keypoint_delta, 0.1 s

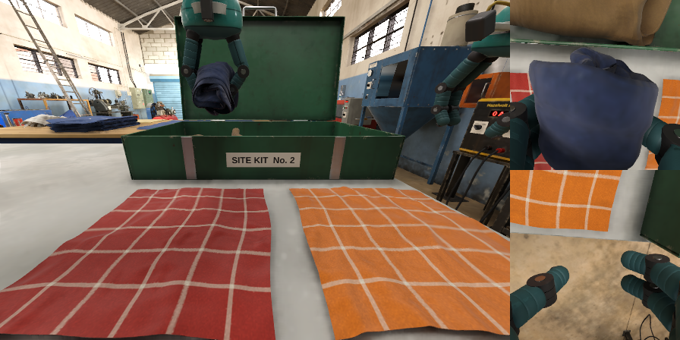R 339 25 294, 0 98 18, -18 -18 97, 44, tips 0 -31 146, 12 30 146, -12 30 147. L -66 -12 354, -1 99 13, 100 1 1, 17, tips 0 17 146, 12 -17 147, -12 -17 147. Base. Head 0 20. Camera 171, 0 34 94, 100 0 0

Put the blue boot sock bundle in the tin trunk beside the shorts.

R501500500500502496499500505t500500500i500501500m500500500 L501500500495500501504500501t500499500i500501500m500502499 B503491500 E500500
